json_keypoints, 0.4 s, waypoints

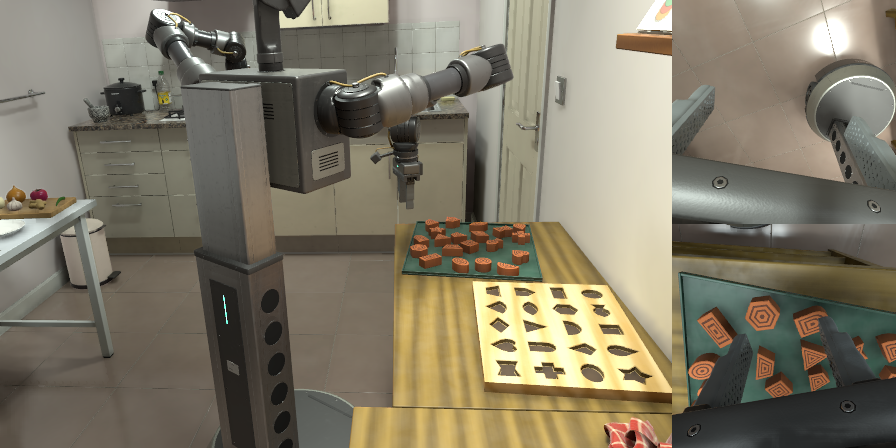R 354 -192 941, 0 0 -100, 63 78 0, 57. L 371 517 1097, 0 0 -100, 0 -100 0, 110. Base. Camera -939 -1059 1433, 71 62 -34, 65 -76 -5
{"right": {"points": [354.0, -191.7, 1061.3, 329.7, -221.8, 941.3, 378.0, -162.0, 941.2]}, "left": {"points": [370.9, 516.9, 1216.5, 370.9, 451.8, 1096.5, 370.9, 581.8, 1096.5]}, "base": [0.0, 0.0, 0.000]}

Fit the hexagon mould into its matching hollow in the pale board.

{"right": {"points": [349.5, -226.2, 988.0, 315.0, -242.4, 867.9, 384.8, -210.1, 868.1]}, "left": {"points": [370.9, 517.0, 1216.5, 370.9, 452.0, 1096.5, 370.9, 582.0, 1096.5]}, "base": [-0.2, 0.0, 0.000]}
